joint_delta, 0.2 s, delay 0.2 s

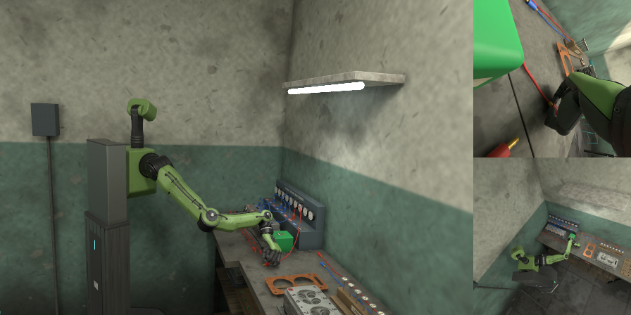R joints 19 47 63 -101 60, 352 -634 801, -46 2 -89, -5 -100 0, 2, tips 18 34 106, 18 57 108, 7 43 65, -10 42 57. Torso joints 666. Base. Camera -708 -1416 1513, 71 68 -16, 70 -72 5

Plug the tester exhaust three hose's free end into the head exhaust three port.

R454545620457537498t501510494i502489494m500501498r500500500 B500500500
